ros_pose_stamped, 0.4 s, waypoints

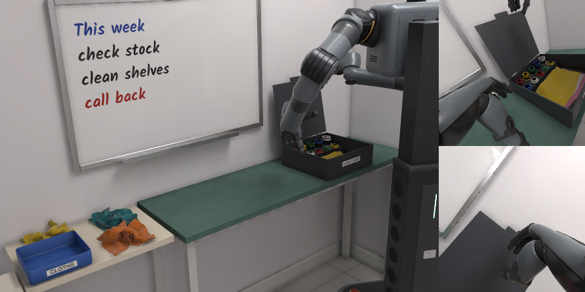R 511 192 370, 43 25 -87, 76 43 49, 35, tips 17 21 123, 26 73 125, 6 73 124, -15 73 121. L 258 355 173, 10 -26 -96, -99 -7 -9, 96, tips 17 13 122, 29 -106 123, 6 -107 125, -18 -107 121. Base. Camera -1426 887 740, 95 -12 -30, -14 -99 -5
right_pose: {position: {x: 0.5107, y: 0.1916, z: 0.3696}, orientation: {x: 0.486, y: 0.836, z: 0.221, w: 0.126}}
right_gripper: {position: 0.0355}
right_thumb: {thumb_x: 0.0169, thumb_y: 0.0209, thumb_z: 0.1233}
right_index: {index_x: 0.0259, index_y: 0.0726, index_z: 0.1247}
right_middle: {middle_x: 0.0056, middle_y: 0.0731, middle_z: 0.1243}
right_ring: {ring_x: -0.0149, ring_y: 0.0731, ring_z: 0.1206}
left_pose: {position: {x: 0.2584, y: 0.3545, z: 0.1727}, orientation: {x: 0.719, y: -0.681, z: 0.127, w: 0.059}}
left_gripper: {position: 0.0960}
left_thumb: {thumb_x: 0.0171, thumb_y: 0.0128, thumb_z: 0.1219}
left_index: {index_x: 0.0291, index_y: -0.1064, index_z: 0.1233}
left_middle: {middle_x: 0.0056, middle_y: -0.1073, middle_z: 0.1248}
left_ring: {ring_x: -0.0180, ring_y: -0.1068, ring_z: 0.1211}
base: {forward: 0.0000, left: 0.0000, turn_left: 0.000}

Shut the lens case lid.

right_pose: {position: {x: 0.5576, y: 0.2255, z: 0.4040}, orientation: {x: 0.493, y: 0.816, z: 0.258, w: 0.156}}
right_gripper: {position: 0.0357}
right_thumb: {thumb_x: 0.0169, thumb_y: 0.0207, thumb_z: 0.1233}
right_index: {index_x: 0.0255, index_y: 0.0727, index_z: 0.1247}
right_middle: {middle_x: 0.0056, middle_y: 0.0732, middle_z: 0.1243}
right_ring: {ring_x: -0.0146, ring_y: 0.0732, ring_z: 0.1206}
left_pose: {position: {x: 0.2263, y: 0.3839, z: 0.1680}, orientation: {x: 0.693, y: -0.697, z: 0.166, w: 0.076}}
left_thumb: {thumb_x: 0.0174, thumb_y: 0.0133, thumb_z: 0.1217}
left_index: {index_x: 0.0292, index_y: -0.1057, index_z: 0.1232}
left_middle: {middle_x: 0.0056, middle_y: -0.1075, middle_z: 0.1248}
left_ring: {ring_x: -0.0184, ring_y: -0.1067, ring_z: 0.1211}
